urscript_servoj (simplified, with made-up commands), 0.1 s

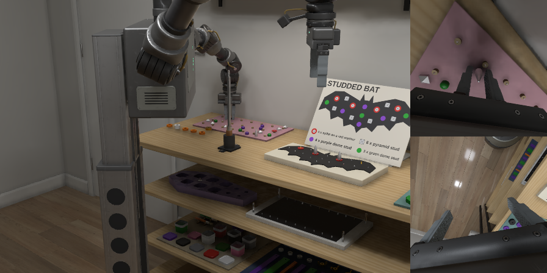R joints -27 142 34 98 -77 44 131, 477 -416 450, 0 0 -100, 0 100 0, 110. L joints 73 83 -123 51 -47 27 -28, 244 817 23, 0 0 -100, 99 -14 0, 24. Torso joints 781. Base. Camera 286 -1647 679, -6 95 -29, 100 6 -2
right: servoj([-0.4675, 2.4808, 0.5909, 1.7068, -1.3427, 0.7597, 2.2839])
right: rq_move(0)
left: servoj([1.2715, 1.4487, -2.1386, 0.8920, -0.8148, 0.4688, -0.4971])
left: rq_move(198)
set_torso([0.781])
set_base([0.000, 0.000, 0.0000])

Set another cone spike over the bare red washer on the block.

left: servoj([1.2705, 1.4468, -2.1384, 0.8915, -0.8147, 0.4691, -0.4952])
left: rq_move(254)
